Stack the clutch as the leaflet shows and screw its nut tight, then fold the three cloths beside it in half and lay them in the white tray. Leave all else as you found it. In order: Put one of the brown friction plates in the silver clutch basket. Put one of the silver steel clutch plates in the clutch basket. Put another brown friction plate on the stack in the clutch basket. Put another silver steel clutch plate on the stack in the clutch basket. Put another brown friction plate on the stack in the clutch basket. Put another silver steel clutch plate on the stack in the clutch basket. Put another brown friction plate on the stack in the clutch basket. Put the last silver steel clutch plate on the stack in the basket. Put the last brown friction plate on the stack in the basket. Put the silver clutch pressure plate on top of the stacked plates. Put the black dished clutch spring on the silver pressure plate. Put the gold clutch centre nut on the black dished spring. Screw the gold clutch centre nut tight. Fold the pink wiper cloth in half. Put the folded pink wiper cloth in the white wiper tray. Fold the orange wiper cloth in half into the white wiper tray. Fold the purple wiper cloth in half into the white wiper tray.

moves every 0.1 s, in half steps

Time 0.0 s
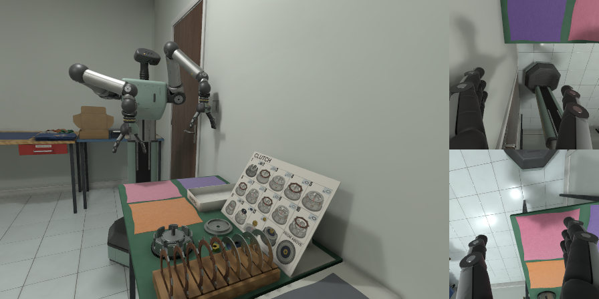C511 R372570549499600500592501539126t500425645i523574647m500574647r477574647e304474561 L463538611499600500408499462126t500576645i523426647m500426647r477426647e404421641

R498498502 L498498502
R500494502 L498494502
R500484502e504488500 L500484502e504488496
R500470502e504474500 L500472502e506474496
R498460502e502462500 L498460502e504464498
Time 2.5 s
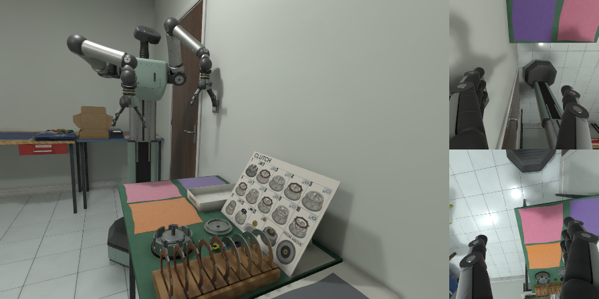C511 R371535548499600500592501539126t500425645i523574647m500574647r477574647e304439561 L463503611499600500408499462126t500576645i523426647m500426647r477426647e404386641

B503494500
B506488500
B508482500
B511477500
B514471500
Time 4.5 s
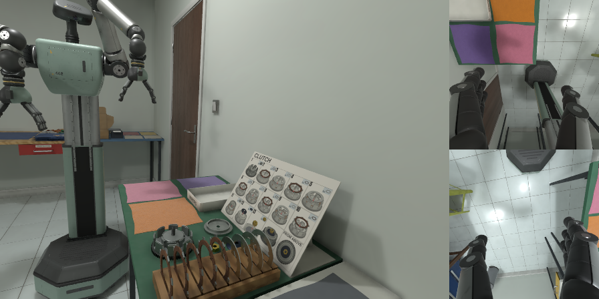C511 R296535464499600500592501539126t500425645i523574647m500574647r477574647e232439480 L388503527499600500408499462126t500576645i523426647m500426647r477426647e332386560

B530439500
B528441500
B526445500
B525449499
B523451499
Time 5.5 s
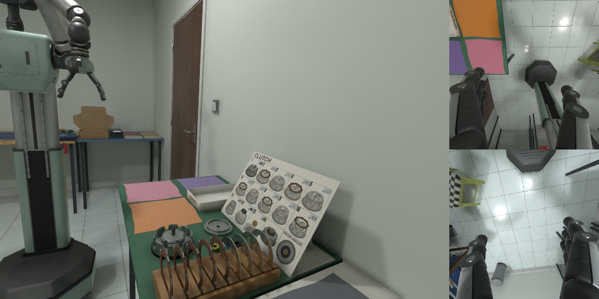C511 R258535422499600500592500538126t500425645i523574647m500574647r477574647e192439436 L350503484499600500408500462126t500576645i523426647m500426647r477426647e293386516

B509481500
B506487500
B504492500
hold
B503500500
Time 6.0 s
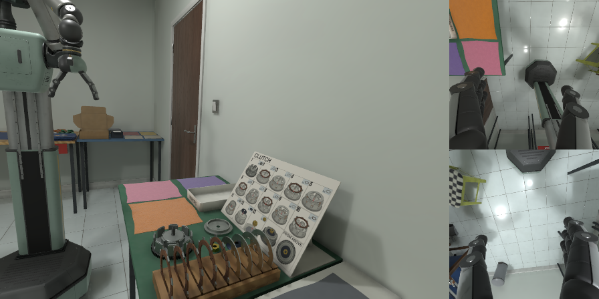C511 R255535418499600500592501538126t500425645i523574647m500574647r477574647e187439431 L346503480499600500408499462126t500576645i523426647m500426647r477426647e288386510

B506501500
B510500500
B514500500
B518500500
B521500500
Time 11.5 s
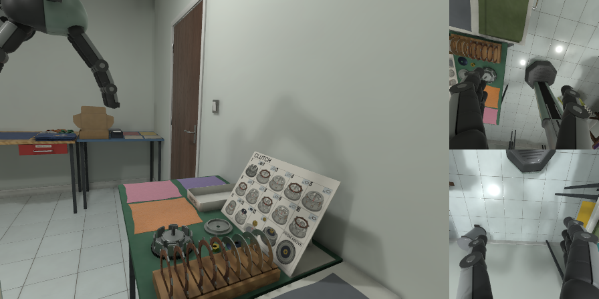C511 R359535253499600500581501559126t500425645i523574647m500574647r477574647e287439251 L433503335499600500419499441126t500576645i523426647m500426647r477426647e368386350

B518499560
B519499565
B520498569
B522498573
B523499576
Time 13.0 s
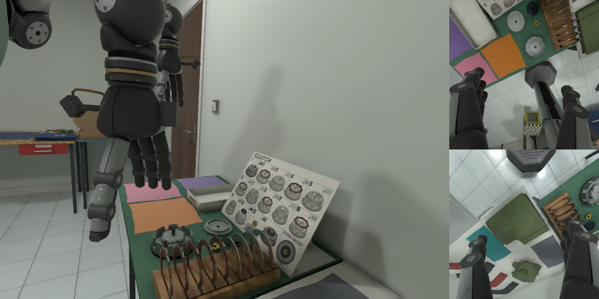C511 R466535324499600499505501600126t500425645i523574647m500574647r477574647e422439267 L449503434499600499495499400126t500576645i523426647m500426647r477426647e397386392

B522498575
B522499574
B520499568
B519499566
B518498561
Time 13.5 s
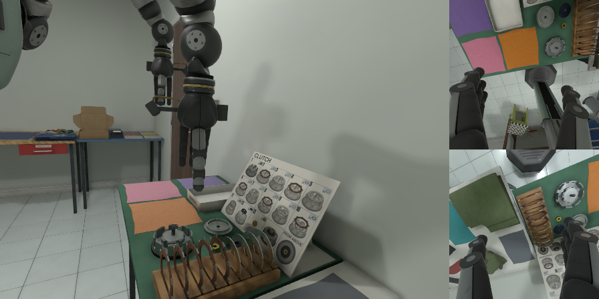C511 R482535361500600499478501598126t500425645i523574647m500574647r477574647e455439294 L436503462500600499522499402126t500576645i523426647m500426647r477426647e397386408

B517498557
B515499552
B513499546
B512499541
B510499535
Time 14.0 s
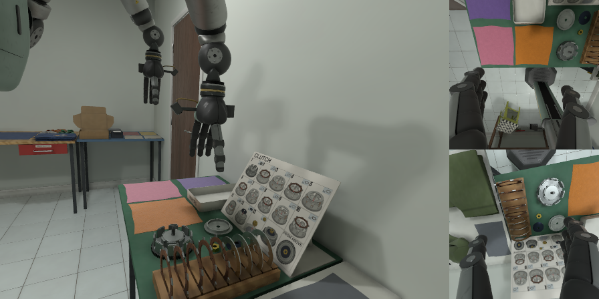C511 R487535388500600499461501592126t500425645i523574647m500574647r477574647e473439319 L423503479500600499539499408126t500576645i523426647m500426647r477426647e394386419

B508499528
B507499522
B505499516
B503500510
hold
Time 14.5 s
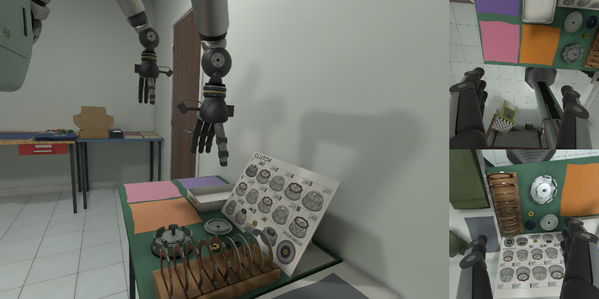C511 R487535398500600499455501589126t500425645i523574647m500574647r477574647e479439329 L418503484500600499545499411126t500576645i523426647m500426647r477426647e393386423

hold
hold
hold
hold
hold
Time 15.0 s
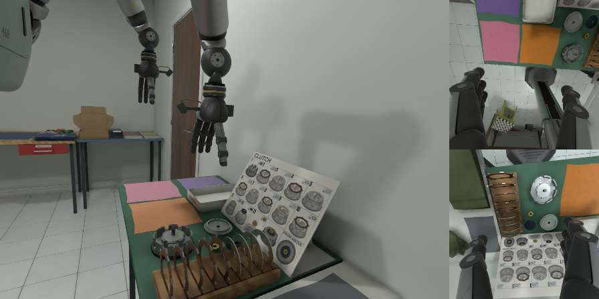C511 R487535398500600499455501589126t500425645i523574647m500574647r477574647e479439330 L418503484500600499545499411126t500576645i523426647m500426647r477426647e393386424

R496500500
R492502504502496500500
R486506509504492502500
R481512513504490504500e504526504
R475516517506488504500e504532506
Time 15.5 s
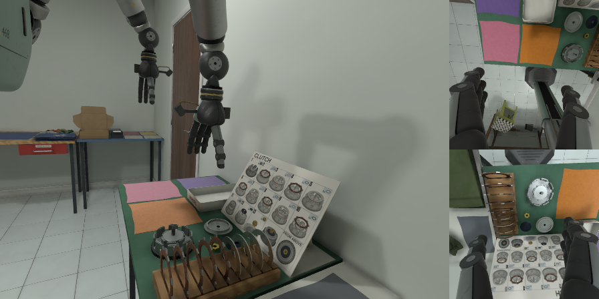C511 R484537401498600502449498586126t500425645i523574647m500574647r477574647e480442330 L418503484500600499545499411126t500576645i523426647m500426647r477426647e393386424

R469518522508486504500e504536504
R465520528510484504500e504538504
R459522530512482505500e504544502
R456522534514478505500e506554500
R454522536516478505500e502560498 Le502502506
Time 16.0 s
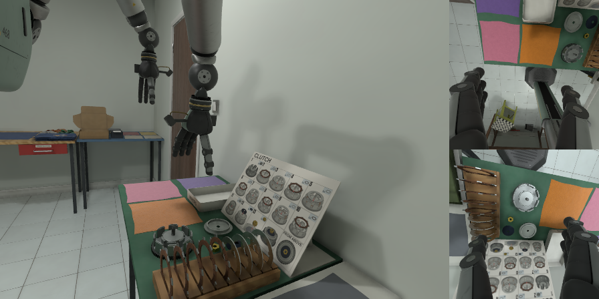C511 R474544410492599512435486575126t500425645i523574647m500574647r477574647e481453330 L418503484500600499545499411126t500576645i523426647m500426647r477426647e393386423

R450520539518478505500e498564496
R450520539522478505500e498566494 Le504504504
R450518539524478503500e496568490
R452516538524480503500e491576488
R456508538526482503500e487574489
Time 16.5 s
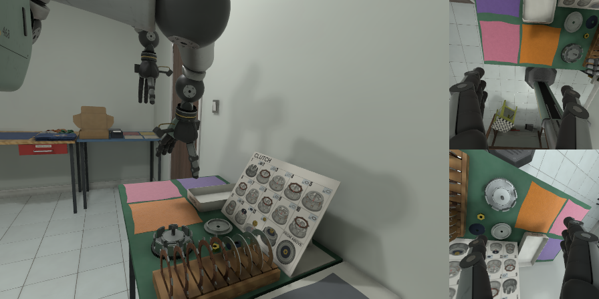C511 R460549421484594530422469555126t500425645i523574647m500574647r477574647e480471328 L418503484500600499545499411126t500576645i523426647m500426647r477426647e393386423

R460510536526482501500e483580481
R468504532528486499500e477582481
R473504529528488497500e473582477
R483504523526492495500e467582476
R491502516526496493500e463582472
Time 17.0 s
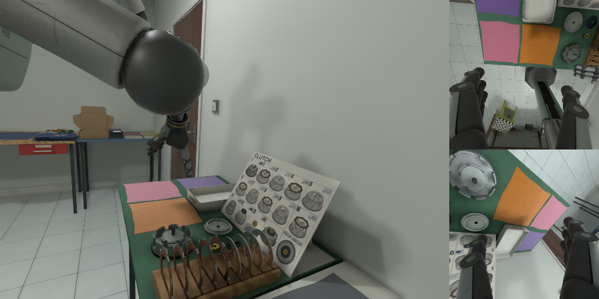C511 R453550430482584550416460537126t500425645i523574647m500574647r477574647e473494322 L418503484500600499545499411126t500576645i523426647m500426647r477426647e393386424

R501504512524500491500e458580468
R508504510523506489500e452576468
R516498509523512489500e446574467
R525494511524522491500e438572469
R531488515524532493500e435570475
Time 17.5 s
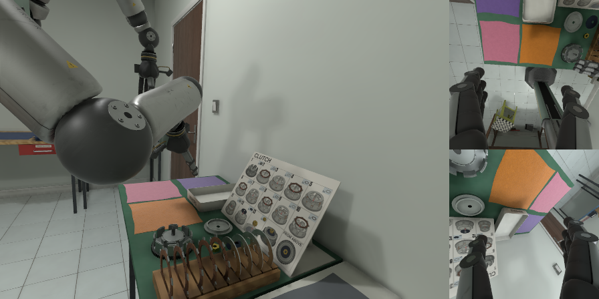C511 R458550434496572569417459538126t500425645i523574647m500574647r477574647e460514313 L418503484500600499545499411126t500576645i523426647m500426647r477426647e393386424

R539480512522544495500e429566477
R548476504522554501500e423564482
R556474489520564507500e417560484
R558482467517570515500e415554484
R557490445513572519500e415548486
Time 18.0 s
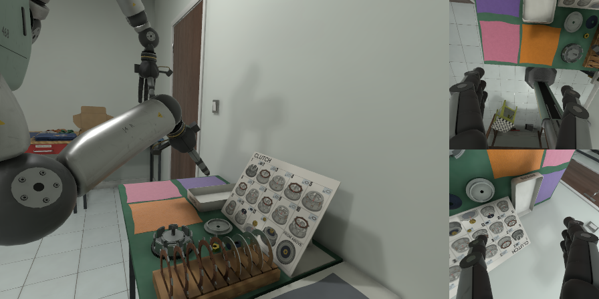C511 R474544430533562572451446569126t500425645i523574647m500574647r477574647e439531308 L418503484500600499545499411126t500576645i523426647m500426647r477426647e393386424

R552504423509574526500e413542486
R542518408505572530500e415534486
R529530396502568532500e419526484
R514540387500566534500e425520484
R498546384498562536500e431514481
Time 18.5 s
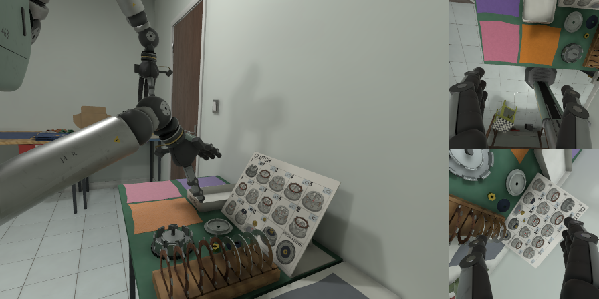C511 R483553402551574544519441578126t500425645i523574647m500574647r477574647e413541304 L418503484500600499545499411126t500576645i523426647m500426647r477426647e393386424

R483546389496556536500
R473544393496552536500
R465542402496546534500e449502484
R460536414495542530500e457498482
R456532422495538528500e463498486
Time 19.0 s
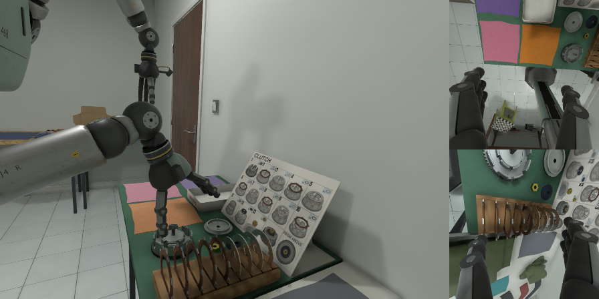C511 R475565374538590520567458561126t500425645i523574647m500574647r477574647e395542300 L418503484500600499545499411126t500576645i523426647m500426647r477426647e393386424

R457526436497530526500e467498490
R459522446499526524500e472498493
R466516458499522518500e480496493
R472512469497516512500
R481508479498510508500
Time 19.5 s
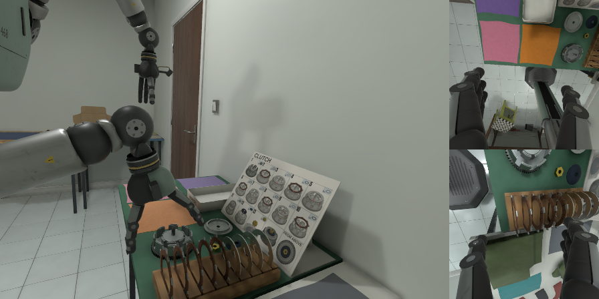C511 R466571361524596512585473546126t500425645i523574647m500574647r477574647e387541297 L418503484500600499545499411126t500576645i523426647m500426647r477426647e393386424

R489502489500504506500
hold
R498498500
hold
hold
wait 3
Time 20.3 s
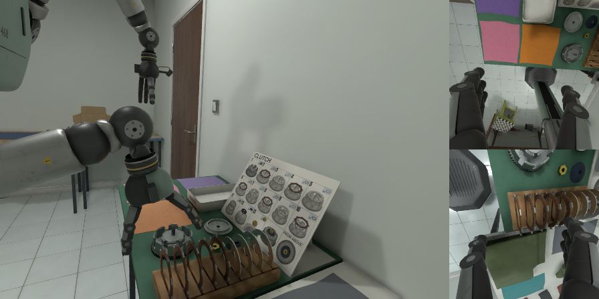C511 R465571360523597512586474545126t500425645i523574647m500574647r477574647e385541298 L418503484500600499545499411126t500576645i523426647m500426647r477426647e393386424

R496498498
hold
R498498500
hold
hold
hold
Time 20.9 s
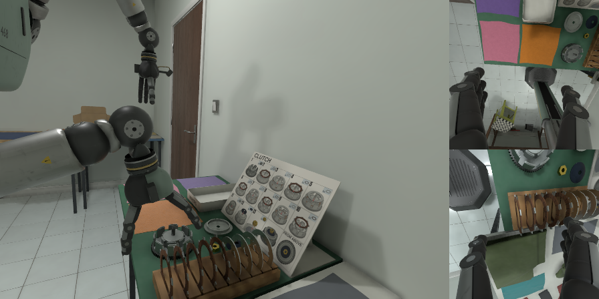C511 R465571360523597512586474545126t500425645i523574647m500574647r477574647e385541298 L418503484500600499545499411126t500576645i523426647m500426647r477426647e393386424

L498502500
L500506504502500498500
L502510506
L502514508504498498500
L503518512506498496500
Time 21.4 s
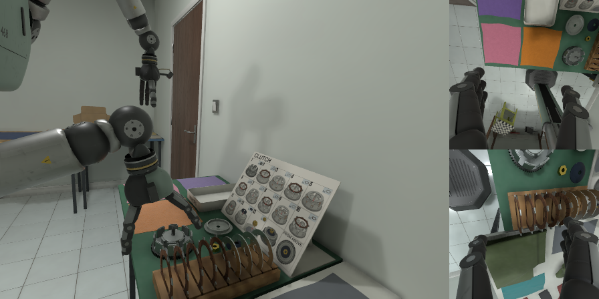C511 R465571361523597512586474545126t500425645i523574647m500574647r477574647e385541298 L419506486502600501546501411126t500576645i523426647m500426647r477426647e395387425

L505522514506498496500
L505528518506498496500
L505530520508498496500
L505534524510498494500
L505538526512498493500
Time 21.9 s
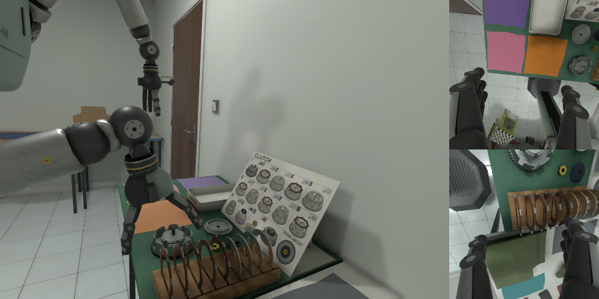C511 R465571361523597512586474545126t500425645i523574647m500574647r477574647e385541298 L421515492506599508548505412126t500576645i523426647m500426647r477426647e400392428

L505542526512498493500
L505542528512500491500
L504546532514500491500
L500548534516500491500
L498550534518500491500
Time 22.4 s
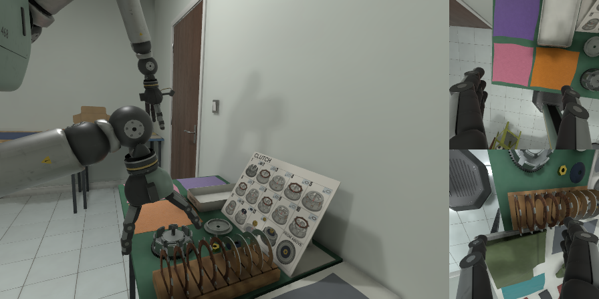C511 R465571361523597512586474545126t500425645i523574647m500574647r477574647e385541298 L422528501513597521549512413126t500576645i523426647m500426647r477426647e407401433

L496550534520502491500
L494552534520504491500
L492552534520504491500
L490552533520506491500
L487550531522508491500
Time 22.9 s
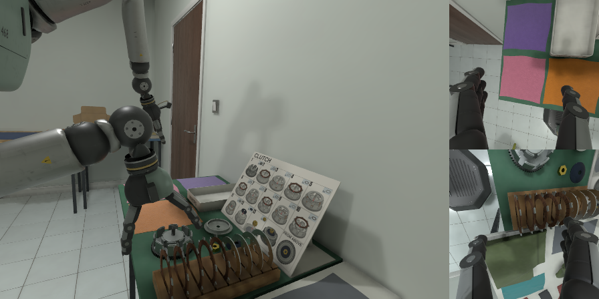C511 R465571361523597512586474545126t500425645i523574647m500574647r477574647e385541298 L421543511522590537546524415126t500576645i523426647m500426647r477426647e415414439

L485550529524508491500
R498498498 L481550525524510491500e531576511
L479546521524514491500e527580513
L479544517524516491500e523580513
L477542513524518491500e519582511
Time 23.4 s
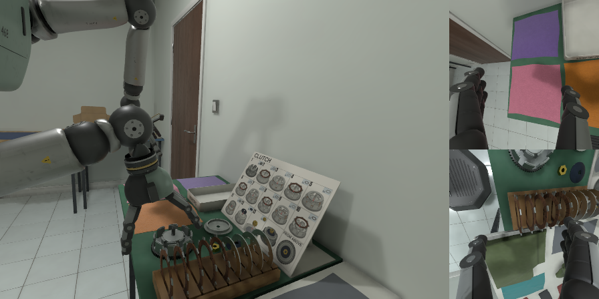C511 R465571360523597512586474545126t500425645i523574647m500574647r477574647e385541298 L416556518534578553538539417126t500576645i523426647m500426647r477426647e423434444

L474540505524522491500e513586515
L472538495522524491500e509586514
L469536487519526489500e506594510
L469532479519528489500e502594506
L466530470517530489500e494594506
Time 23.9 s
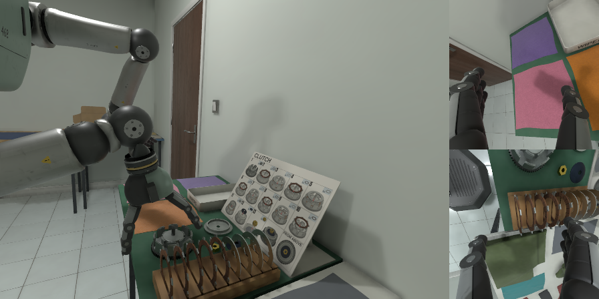C511 R465571360523597512586474545126t500425645i523574647m500574647r477574647e385541298 L409566515554563555522553418126t500576645i523426647m500426647r477426647e425459446

L464526460515532487500e488594505
L462520454511532483500e482596503
L462516452503530480500e476598501
L460508462491524474500e470600497
L467500478475514471500e466592494
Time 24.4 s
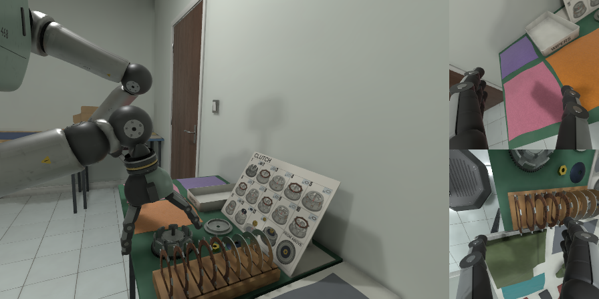C511 R465571360523597512586474545126t500425645i523574647m500574647r477574647e385541298 L399570504577551539510550414126t500576645i523426647m500426647r477426647e419486446

L480494499463504472500e470574491
L495490518457496476500e476552495
L505490528453490480500e480538497
L514488533451486482500e484530495
L518486533451484484500e486524495
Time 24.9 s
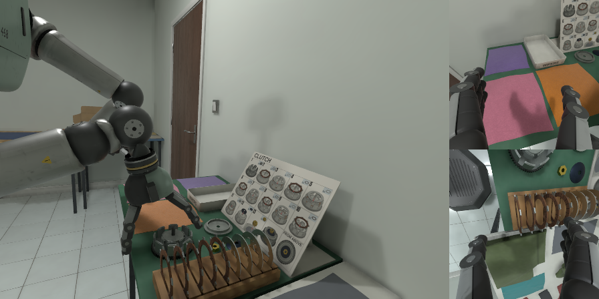C511 R465571361523597512586474545126t500425645i523574647m500574647r477574647e385541298 L400567510585547524523507403126t500576645i523426647m500426647r477426647e413501444

L522484531449484486500e488520497
L525486529449486488500e488520497
L527488525450486492500e488520495
L531488521448486495500e490518492
L533488514448484495500
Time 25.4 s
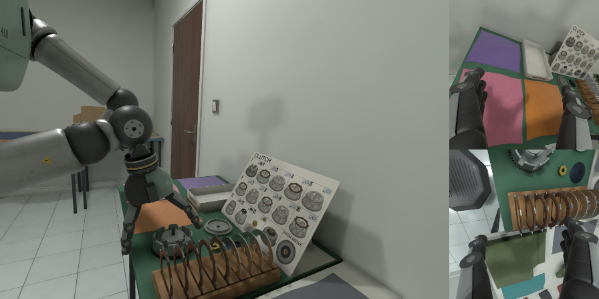C511 R465571361523597512586474545126t500425645i523574647m500574647r477574647e385541298 L408564517587549511534458416126t500576645i523426647m500426647r477426647e409507442

L533490510448484497500
L534492506448486501500e488518493
L534494502448486503500e488516495
L536496500448486505500e488516493
L534498496448486507500e488518493
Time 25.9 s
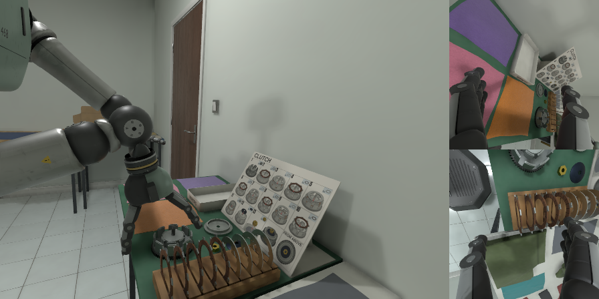C511 R465571360523597512586474545126t500425645i523574647m500574647r477574647e385541298 L418563518585553498545425451126t500576645i523426647m500426647r477426647e405512440

L530500493450486510500e486518493
L528502491453484514500
L524506491455482516500
L516508491459482518500
L508508494463482524500e476524495
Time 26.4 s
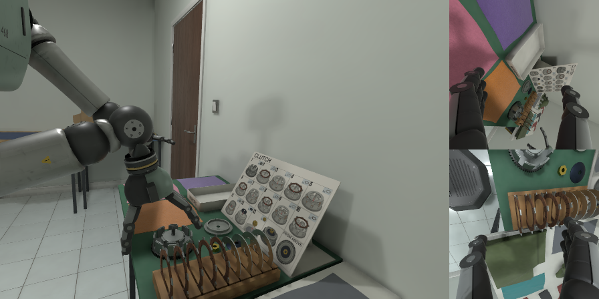C511 R465571360523597512586474545126t500425645i523574647m500574647r477574647e385541298 L424565516578562486561421494126t500576645i523426647m500426647r477426647e400518438

L498510496467482528500e472528493
L488512499475480531500
L478512503488484533500
L474508505499490530500
L474504505511498527500
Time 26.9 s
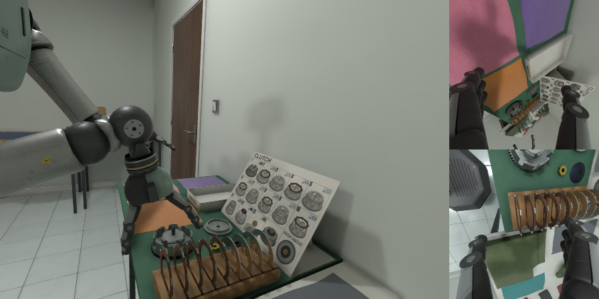C511 R465571361523597512586474545126t500425645i523574647m500574647r477574647e385541298 L419569517558580487581443513126t500576645i523426647m500426647r477426647e389528436

L478500503519508525500
L484498499525516521500
L490496496529524519500
L498492490531532517500e453522490
L503492486533538514500e455520490
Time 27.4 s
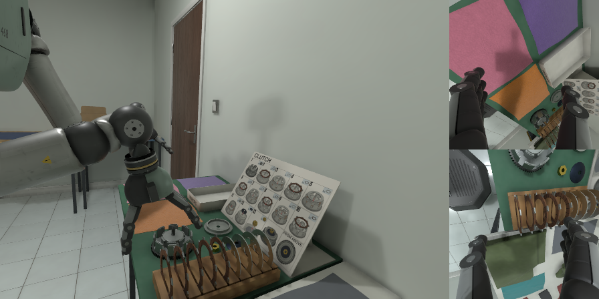C511 R465571361523597512586474545126t500425645i523574647m500574647r477574647e385541298 L417568517540592499590461481126t500576645i523426647m500426647r477426647e377535432

L507492484531542513500e463518488
L511492481529542511500e469514487
L515492477528542509500e469512485
L515492473526542509500e471510485
L515494473522540507500e475510487
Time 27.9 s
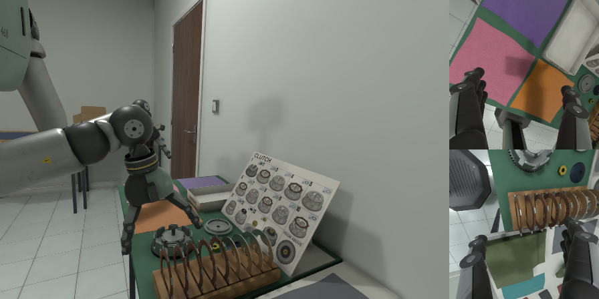C511 R465571360523597512586474545126t500425645i523574647m500574647r477574647e385541298 L420567511531594510576481439126t500576645i523426647m500426647r477426647e367539428

L515494473520538505500
L515494475518534505500
L513496475516530505500
L511496477512526503500
L509498480510522504500
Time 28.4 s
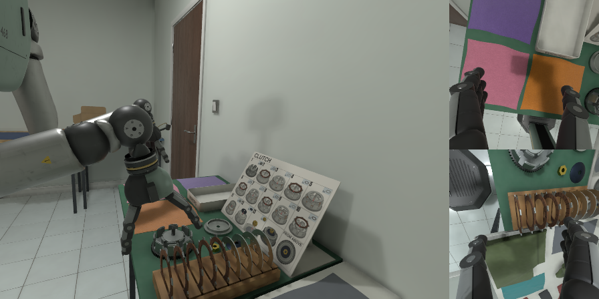C511 R465571360523597512586474545126t500425645i523574647m500574647r477574647e385541298 L424566505530594515556495417126t500576645i523426647m500426647r477426647e361541425

L509496482508518504500
L505498486506514502500
L504498490504510500500
L502498494502506500500
hold
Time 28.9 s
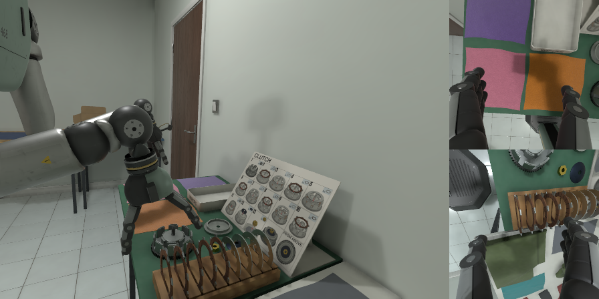C511 R465571360523597512586474545126t500425645i523574647m500574647r477574647e385541298 L426566502530594516547500412126t500576645i523426647m500426647r477426647e359542424

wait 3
L498498498
L496496498
hold
L498498498
hold
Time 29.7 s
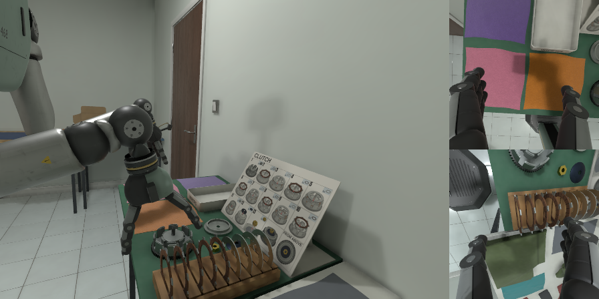C511 R465571360523597512586474545126t500425645i523574647m500574647r477574647e385541298 L426566502530594516547500412126t500576645i523426647m500426647r477426647e359542424

hold
hold
L500496498502502500500
L508494496504506500500
L518488491506514500500e498498510
L529482487508520500500
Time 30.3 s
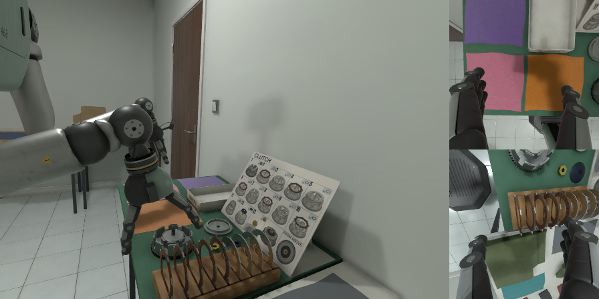C511 R465571360523597512586474545126t500425645i523574647m500574647r477574647e385541298 L429564501531593516540503408126t500576645i523426647m500426647r477426647e359542424

L539476482512528499500
L547472478516534499500
L557466469518540501500
L562462463522548501500e515496515
L568458457524554501500e515496515
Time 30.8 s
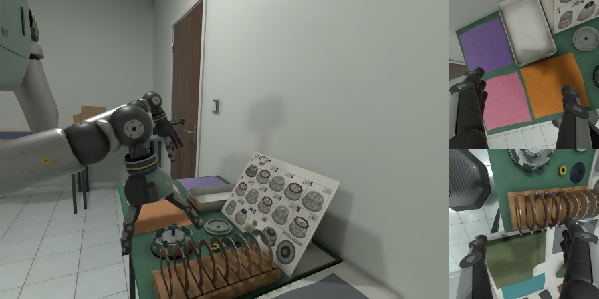C511 R465571360523597512586474545126t500425645i523574647m500574647r477574647e385541298 L444556494537591519503520402126t500576645i523426647m500426647r477426647e362541427

L573452446528560501500e519494513
L575450436532564500500e519494511
L576448426536570502500e521494513
L576448416540574504500e523492515
L573450404544578504500e523492513
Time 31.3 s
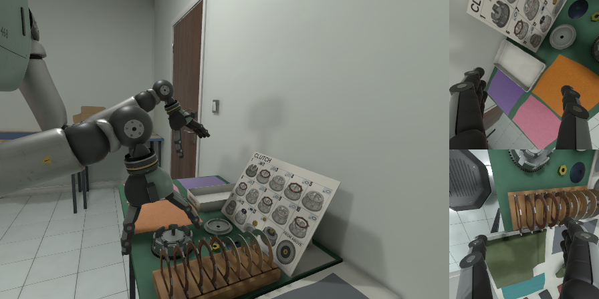C511 R465571360523597512586474545126t500425645i523574647m500574647r477574647e385541298 L467542474548585521444548433126t500576645i523426647m500426647r477426647e367539432

L567452395548582504500e521492513
L559454387550586504500e521490513
L550460377554588505500e523490511
L542468368558590505500e523490513
L533478362562594505500e521490515
